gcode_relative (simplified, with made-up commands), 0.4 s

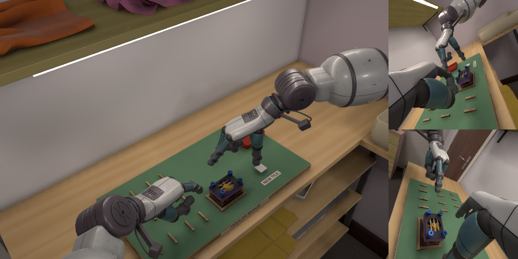R 626 -52 109, 9 15 -98, 51 84 17, 76, tips 21 -7 154, 21 124 155, 8 55 93. L 596 173 94, 11 -32 -94, -30 89 -34, 0, tips 45 -95 117, 40 -136 150, 8 -50 80. Base. Camera 135 471 799, 61 -48 -63, -64 -77 -3

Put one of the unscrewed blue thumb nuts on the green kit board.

T1 G91 G1 X-1.2 Y2.4 Z-1.9 A-1.4 B0.8 C-3.5 S78.0
T1 M100 (thumb) -0.5 2.0 -1.1
T1 M100 (index) -0.1 -4.5 1.1
